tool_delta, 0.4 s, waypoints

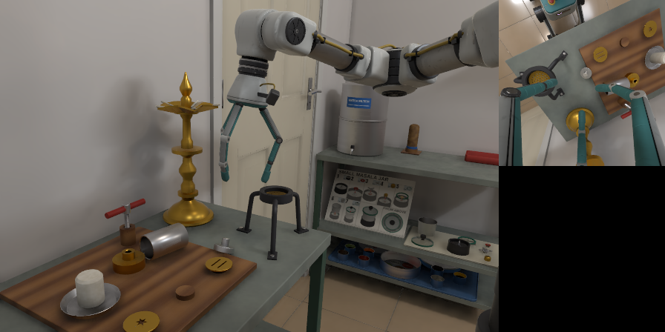R -25 234 788, -15 99 -6, -99 -15 -6, 80, tips 0 -63 199, 33 19 200, -33 19 200. Camera 400, 1 27 96, 100 -2 0

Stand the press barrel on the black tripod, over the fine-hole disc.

R533615559478517577499t500499500i500500500m500500500
